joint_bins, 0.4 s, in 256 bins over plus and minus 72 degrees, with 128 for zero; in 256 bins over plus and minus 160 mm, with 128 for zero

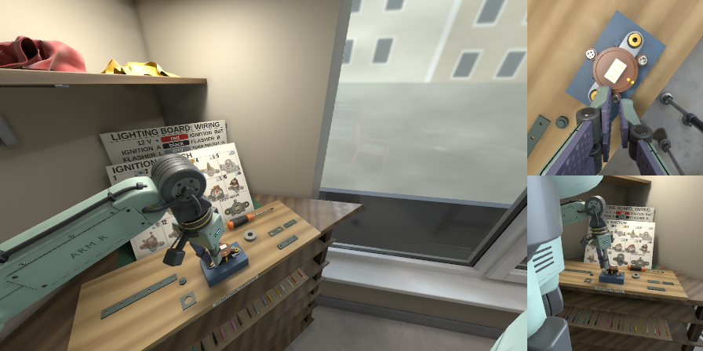R joints -58 99 57 131 -115 -99 -29, 550 -77 103, 11 -13 -99, -77 -64 0, 7. Torso joints 587. Base. Camera 236 -44 485, 77 -43 -47, -48 -87 0

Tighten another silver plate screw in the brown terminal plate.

127 128 129 126 127 129 144 37 128 128 128 128
